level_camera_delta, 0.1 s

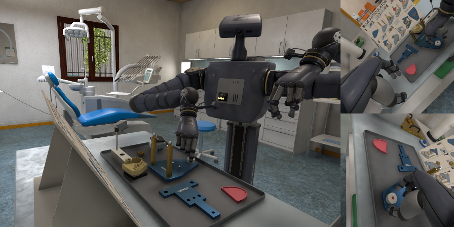R 83 288 691, 0 100 0, -8 0 -100, 24, tips 15 20 124, 15 74 125, 6 44 74, -10 40 64, -21 39 58. L 319 103 565, 0 100 0, 94 0 35, 40, tips 15 -19 125, 24 -74 125, 6 -75 125, -9 -40 66, -22 -39 59. Camera 330, 1 20 98, 100 -3 0

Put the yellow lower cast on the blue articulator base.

R493476497500494500499t500499500i500500500m499500500r500500501l500500502 L500500500500500500499t500500500i500500500m500500501r500500500l500500500
